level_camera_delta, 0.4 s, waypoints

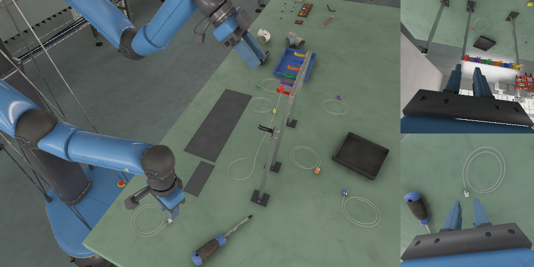R -108 705 365, 0 100 0, -70 0 71, 28. L 130 386 614, 63 71 -31, 44 0 90, 28. Camera 766, -2 73 68, 100 3 0

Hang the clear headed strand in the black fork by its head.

R499547501499495499500 L500500500
